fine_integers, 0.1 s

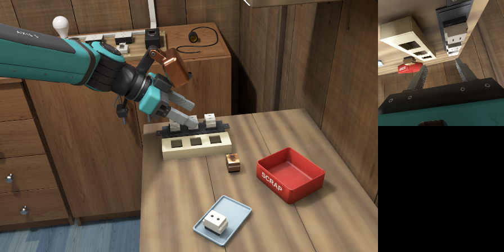R 637 -7 872, 58 -54 -61, 68 73 0, 70. Camera 137 -481 1290, 60 58 -55, 66 -75 -6
63741,-669,87197,8267,20958,-4102,6971

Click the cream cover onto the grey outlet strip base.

60878,-3204,87334,8242,20878,-4139,6971
